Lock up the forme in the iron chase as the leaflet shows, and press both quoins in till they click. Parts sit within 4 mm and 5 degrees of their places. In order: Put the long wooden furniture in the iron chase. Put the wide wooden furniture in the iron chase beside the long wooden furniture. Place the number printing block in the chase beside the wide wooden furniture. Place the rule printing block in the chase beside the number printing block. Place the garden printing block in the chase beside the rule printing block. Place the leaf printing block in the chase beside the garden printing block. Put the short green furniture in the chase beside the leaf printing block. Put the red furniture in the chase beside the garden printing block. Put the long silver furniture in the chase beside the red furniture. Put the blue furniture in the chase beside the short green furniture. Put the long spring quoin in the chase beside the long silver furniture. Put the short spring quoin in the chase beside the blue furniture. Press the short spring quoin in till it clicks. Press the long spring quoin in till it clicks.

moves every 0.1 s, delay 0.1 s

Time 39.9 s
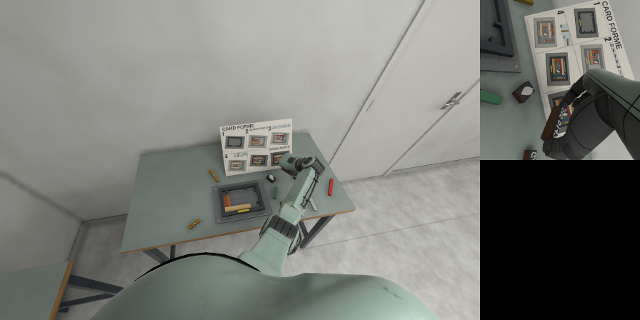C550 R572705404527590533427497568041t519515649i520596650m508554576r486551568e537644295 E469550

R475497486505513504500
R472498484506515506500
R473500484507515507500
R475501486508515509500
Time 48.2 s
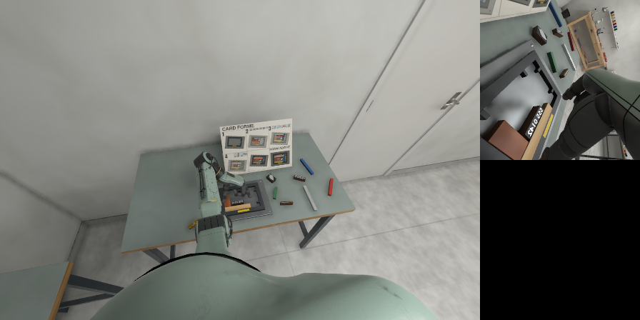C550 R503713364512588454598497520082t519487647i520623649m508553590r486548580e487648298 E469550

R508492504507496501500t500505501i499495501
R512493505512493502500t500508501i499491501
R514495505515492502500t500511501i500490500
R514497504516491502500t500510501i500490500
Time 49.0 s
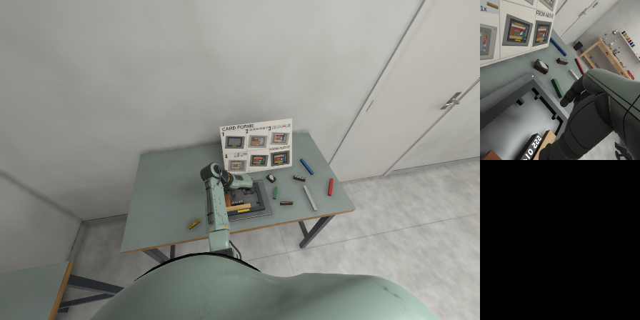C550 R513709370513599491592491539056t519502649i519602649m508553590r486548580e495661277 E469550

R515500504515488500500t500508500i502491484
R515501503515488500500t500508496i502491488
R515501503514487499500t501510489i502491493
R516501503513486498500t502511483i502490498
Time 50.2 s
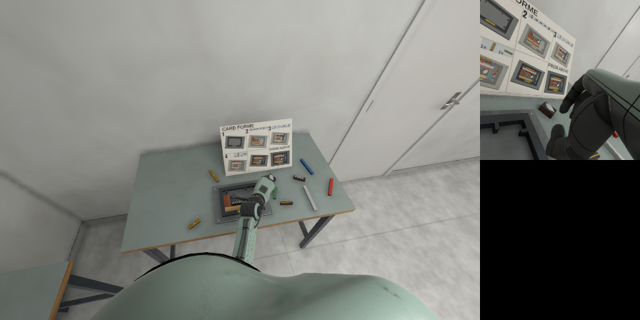C550 R537711377512591540545459579013t522533629i523576630m508553590r486548580e502668244 E469550

R519502501495489491500
R520502500493489491500t500502499i500497499m500500499r500500499
R520503500491489491500t500502500i500500501m499500500r501500500
R520504499488490491500t500502499i500498499m500500499
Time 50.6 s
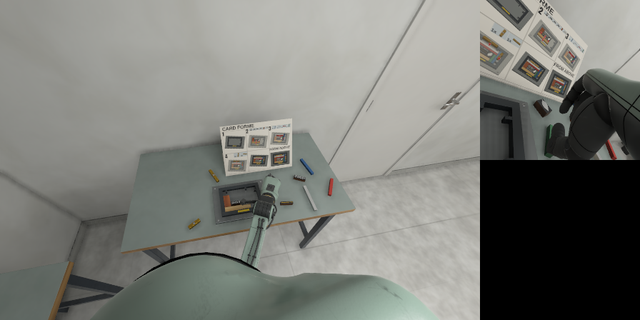C550 R545712377517592535528461588010t522535629i524575630m508552589r486548579e504667246 E469550

R520503498487491490500t500501500i500501500m500500501r500500501
R519504497486492490500i500501500
R518504495486493491500
R517504494485493492500
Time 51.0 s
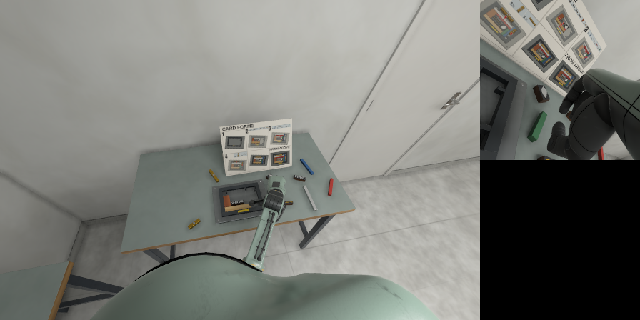C550 R554714375528594520510477597009t522537628i524576630m508552590r487548580e507667253 E469550

R517505492485493492500
R518506490485494493500
R517509488485495494500
R514509490487495495500
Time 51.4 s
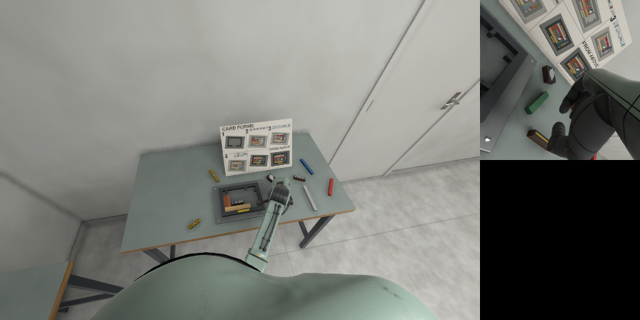C550 R563716370537593502499498600009t522536628i524576631m508552590r487548580e511665260 E469550

R509512492491496496500
R505511496495498498500
R502507498497499499500
hold
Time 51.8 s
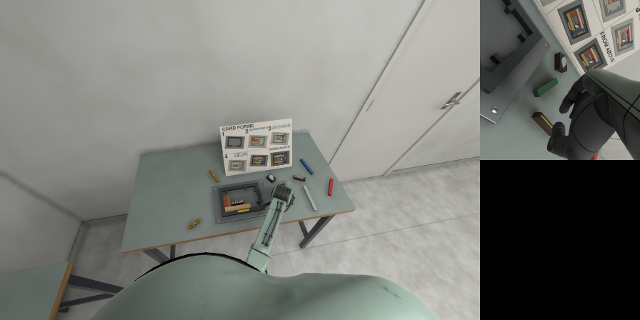C550 R566721367542591493494511599009t522536628i524576631m508552590r487548580e513664263 E469550

hold
R500508500501501500500
R500517500
R500519500501500499500
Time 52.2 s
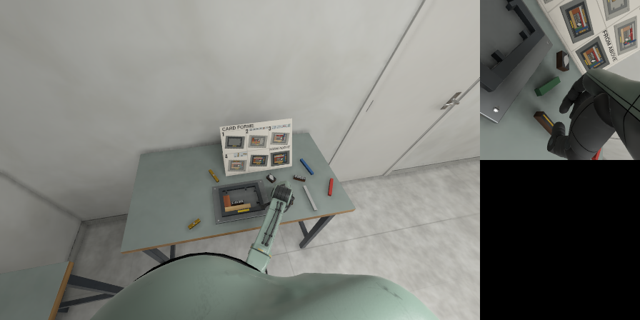C550 R567725367542590492495511599009t522536628i524576631m508552590r487548580e513664264 E469550

R500516500
R500513499
R500510499
R500505500
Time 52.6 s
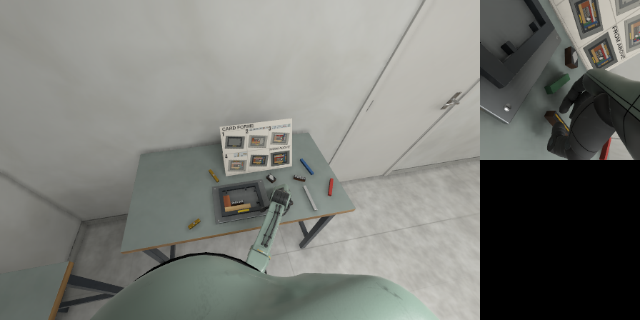C550 R567730367543590493495510599009t522536628i524576631m508552590r487548580e513664264 E469550

hold
hold
Rt500501500i500498500
Rt500504500i500495500
hold
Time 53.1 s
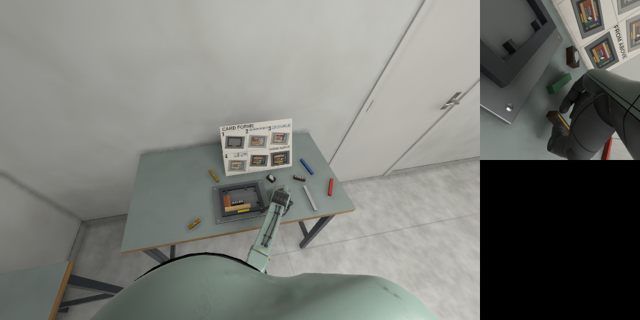C550 R567731367543590493494510599007t522537628i524575631m508552590r487548580e513664264 E469550

Ri501495500
Rt500502500i501495500
Ri501495500
Rt500503500i500495500
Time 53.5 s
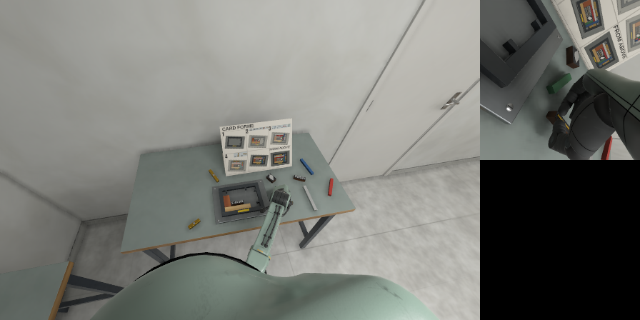C550 R567731367543590493494510599001t522541629i525569631m508552590r487548580e513664264 E469550

Rt500500499i500499499m500500499
Rt500502498i500497498m500500497r500500498
Rt501505497i501495496m500499496r500500496
Rm500500496
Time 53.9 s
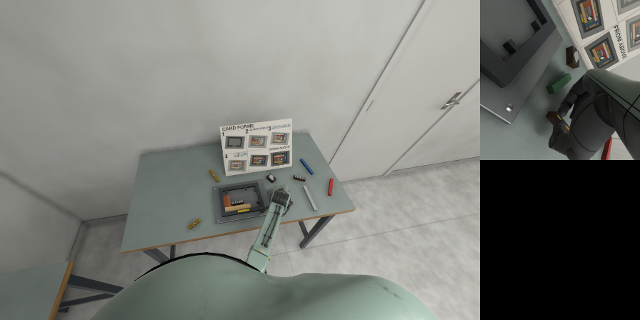C550 R567731367543590493494510599000t522540628i525568631m508553588r487548579e513664264 E469550

Rt501507497i501494497m500500496r500500496
R500499500m500500496r500500497
R500496500m500500496r500500497
R500493500t501506498i501495498m500500496r500500497
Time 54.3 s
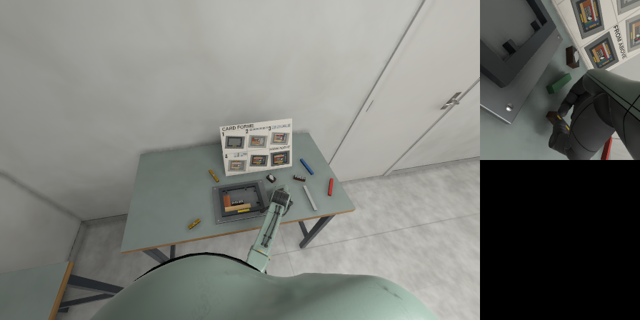C550 R567730367543590493494510599000t522541628i525568630m508552583r487548574e513664264 E469550

R500490500t501504499i501497499m500500496r500501497
R500487500t500503499r500501497
R500486500m500501498r500501498
R500487500m500501500r500501499
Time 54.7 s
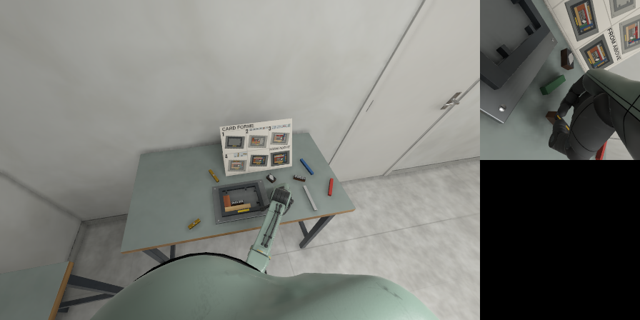C550 R567726367543590493494510599000t522541629i525568631m508552579r487549571e512664263 E469550

R500492500
hold
hold
R495493500502499501500
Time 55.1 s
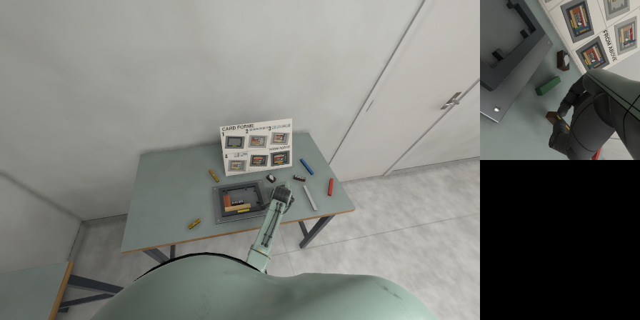C550 R567723367543590493494510599000t522541628i525568631m508553579r487550570e512664263 E469550

R490486499504498503500
R483485498508496505500
R477488499512494506500t501504498
R474492498514493507500i500496498m500500499r500501499
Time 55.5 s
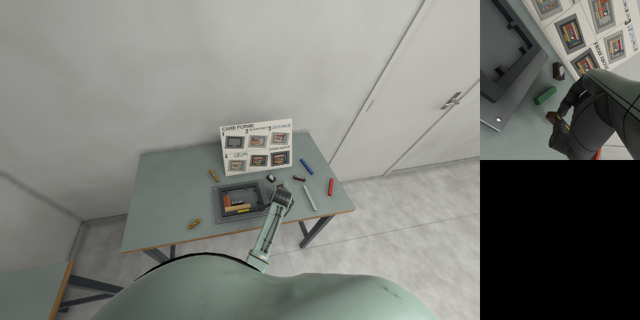C550 R561718367538593504490500599000t522541628i525568631m508553579r487550570e511665259 E469550

R474494498514493508500t501505498i500495498m500500498
R473495499514493509500t501506498i501494497r500501498
R470495500514492509500t501507497m500501498
R465495500513492509500
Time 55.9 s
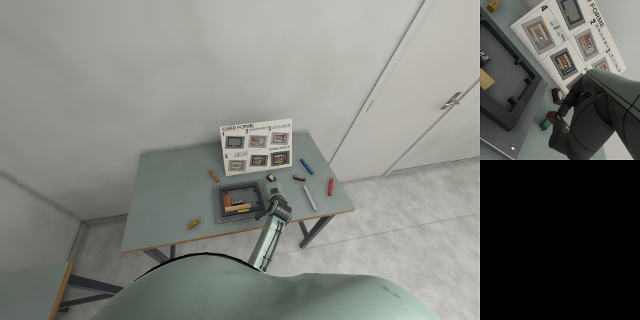C550 R548715368525593527480478595000t522541629i525567631m508553577r486551569e506667249 E469550

R458494500511493509500
R453495501504496506500r500500499
R452496503497498502500
R457497505492499499500
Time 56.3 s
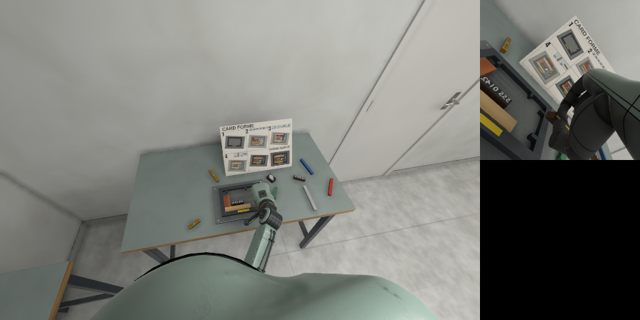C550 R529713368513592538476466591001t522541629i525567631m508554576r486551568e502668241 E469550

R463498504489501497500
R468499504487503496500
R471500505485503495500
R472501505484503494500
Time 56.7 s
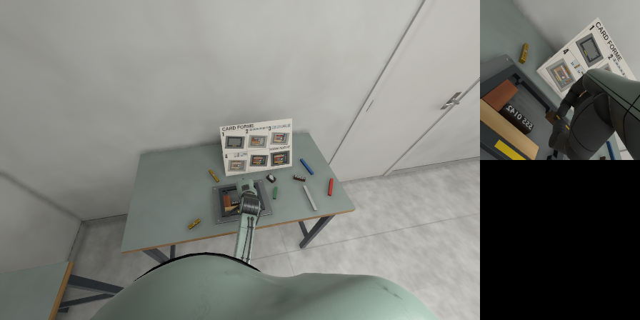C550 R513712369519596521477484596001t522541629i525567631m508554576r486551567e502668243 E469550

R473503505484503493500
R476505504485503493500
R479508504486503494500
R485511503489503495500
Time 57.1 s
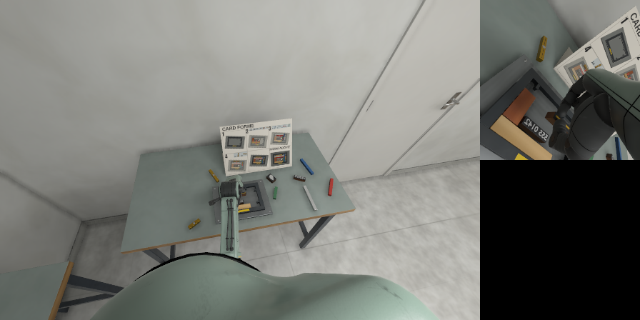C550 R502715370531595494482512598001t522541629i525567631m508554576r486551567e500666259 E469550

R492513502494501497500
R497511500497500499500t501506497
Rt501505497i500495497
R500500500500500500500t501504498i500496498
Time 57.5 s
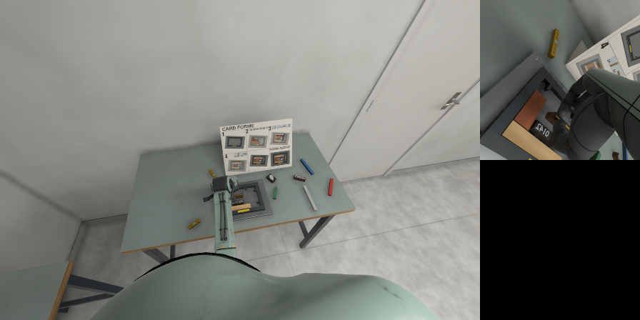C550 R500719370534593488484519597001t522541629i525567631m508554576r486551567e499665263 E469550

Rt501503498i500497498m500499501r500500501
Rm500499502r500500502
R500500500500500501500r500499503
R501500500499499504500m500500502
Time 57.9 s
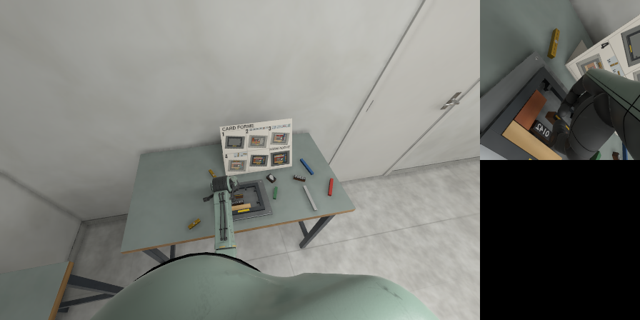C550 R500719370534593488484519597001t523541629i525567631m508553578r486551569e499665263 E469550

R502501500498499504500
R501504500
R500507500500500501500
R500508500
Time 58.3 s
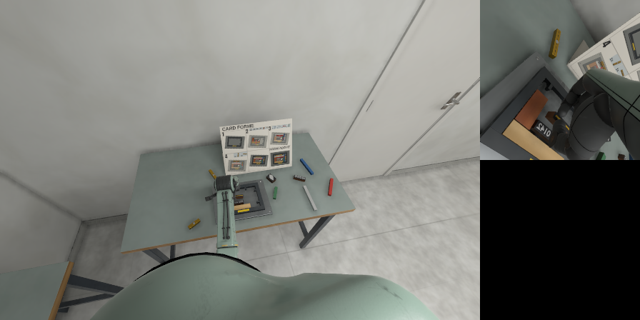C550 R500721370530594486482520596001t523541629i525567631m508553579r487550570e499665264 E469550

R500509500
R500509500
R500509500
R500509500
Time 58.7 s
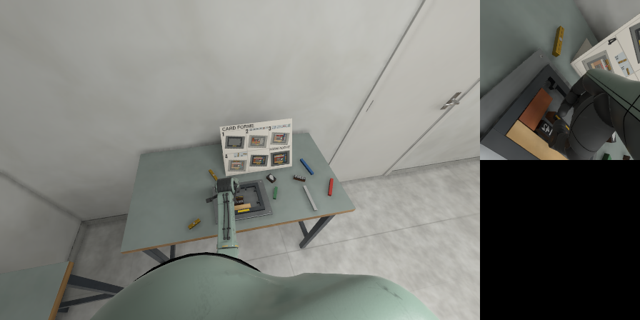C550 R500725370530594486482520596001t523541629i525567631m508553579r487550570e500665264 E469550

R499507498
R498502495
R498500493
R498500493
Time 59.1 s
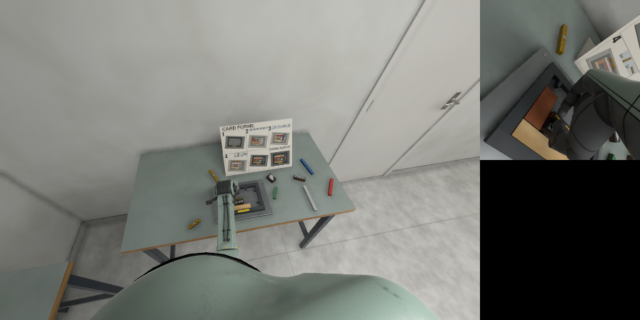C550 R499727369530594487482519596001t523541629i525567631m508553579r487550570e500665263 E469550

R499500494
hold
hold
hold
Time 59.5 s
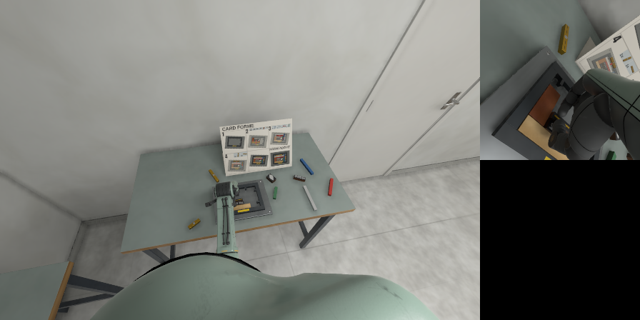C550 R499727367530594487482519596001t523541628i525567631m508553579r487550570e500665261 E469550

Rt500502499i500499499
Rt501500500i500499500
Rt500499500i500501500
hold
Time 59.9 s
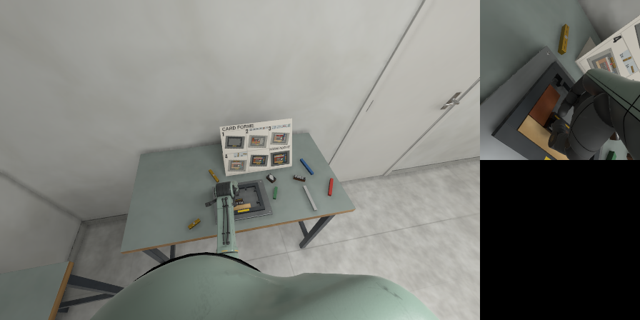C550 R499727367530594487482519596001t523541629i525568631m508553579r487550570e500665261 E469550

Rt500498500i500502500
Rt499496500i499507500m500498504r500499504
Rt500492501i499510500m500500507r500499506
Rt500492500i499510500m500500507r500499507
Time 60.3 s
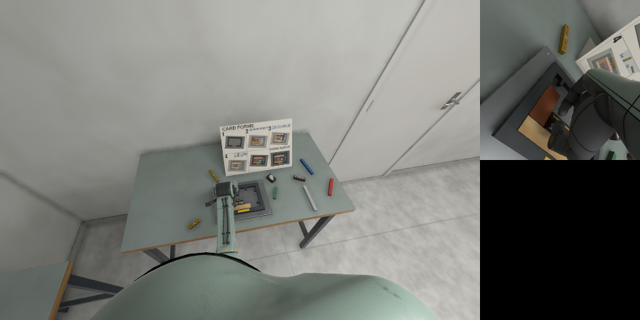C550 R499727367530594487482519596008t523536629i524574631m508552582r487549573e500665261 E469550

Rt500496500i499506500m500500506r500499505
Rm500500504r500499504
hold
hold
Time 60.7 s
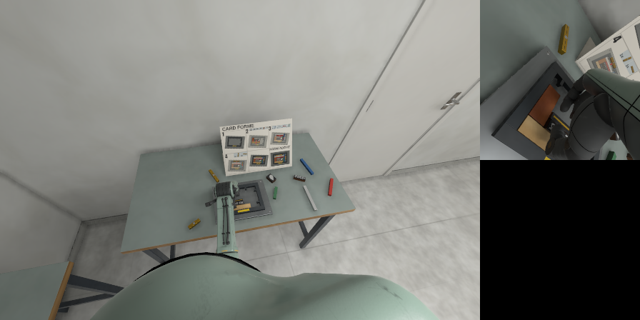C550 R499727367530594487482519596015t523532629i523580631m508552588r487548579e500665261 E469550

R500494500m500500501
R500485500
R500478499503499501500
R501475498509498504500
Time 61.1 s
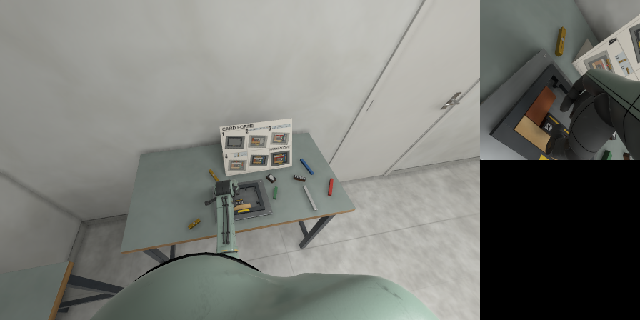C550 R499722367530595488482518597015t523532629i523580631m508553589r487548580e500665261 E469550

R501472497508498504500
R500470499500500501500
R500480501494502498500
R499499503492502496500
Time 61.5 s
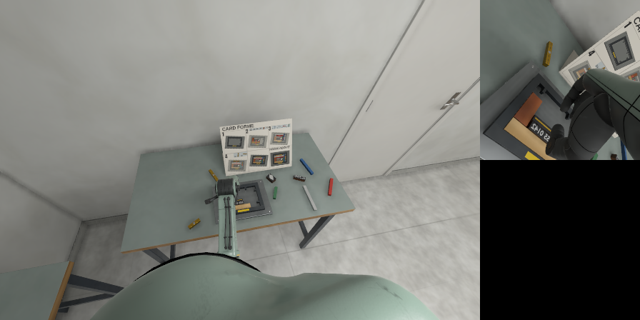C550 R499710367527596492481514597015t523532629i523580631m508553589r487548580e500666259 E469550

R499508503494501497500
hold
hold
hold
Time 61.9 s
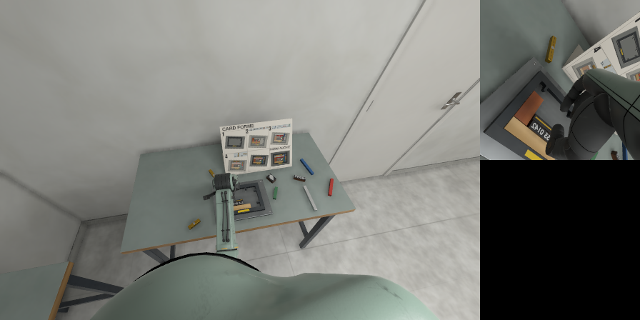C550 R499712367530594487482519596015t523532629i523580631m508553589r487548580e500665262 E469550

hold
B500500498
B500500491
B500500481
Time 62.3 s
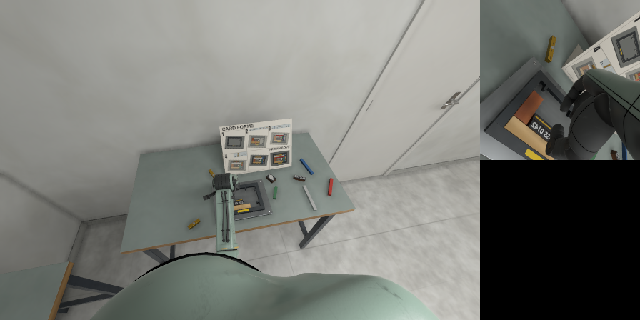C550 R499712367530594487482519596015t523532629i523580631m508553589r487548580e500665262 E469550

B500500471
R501500500 B500500462
B500500454
R501500500500501500500 B500500448
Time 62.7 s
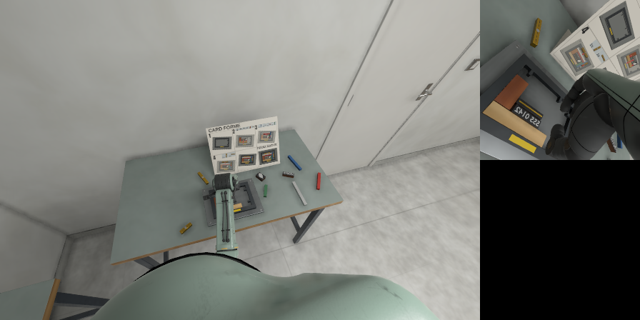C550 R499712367530594487482519596015t523532629i523580631m508553589r487548580e499665262 E469550

B500500443
B500500439
R501500500 B500500436
B500500436
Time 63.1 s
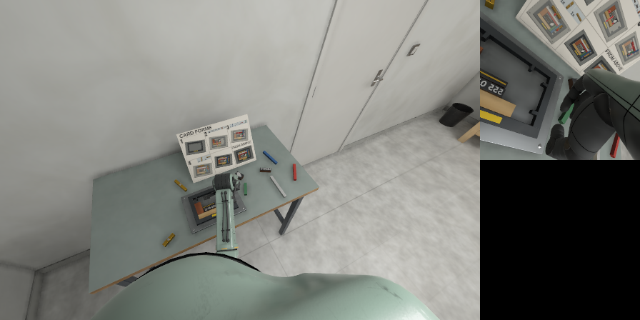C550 R499712367530594487483519597015t523532629i523580631m508553589r487548580e500665262 E469550

B500500438
B500500441
B500500445
B500500450
